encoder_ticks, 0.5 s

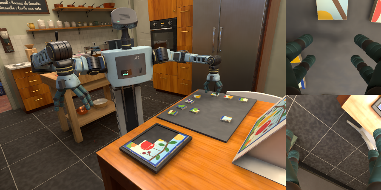R joints 125 68 -109 98 -75 102 144, 451 -361 261, 0 0 -100, 43 91 0, 112, tips 19 -66 131, 19 66 131, -19 66 131, -19 -66 131. L joints 111 124 -111 115 -101 90 21, 256 543 70, 2 -1 -100, 88 47 2, 58, tips 19 37 131, 19 -37 131, -19 -37 131, -19 37 131. Torso joints 638. Base. Camera 1146 -302 526, -88 31 -36, 36 93 -9
3469,2825,812,3160,1190,3212,3688,112,19,-66,131,19,66,131,-19,66,131,-19,-66,131,3308,3459,783,3354,894,3071,2283,58,19,37,131,19,-37,131,-19,-37,131,-19,37,131,638,0,0,2048

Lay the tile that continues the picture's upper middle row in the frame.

3469,2825,812,3160,1190,3212,3688,112,19,-66,131,19,66,131,-19,66,131,-19,-66,131,3291,3474,801,3237,896,3061,2157,59,19,37,131,19,-37,131,-19,-37,130,-19,37,131,637,0,0,2048
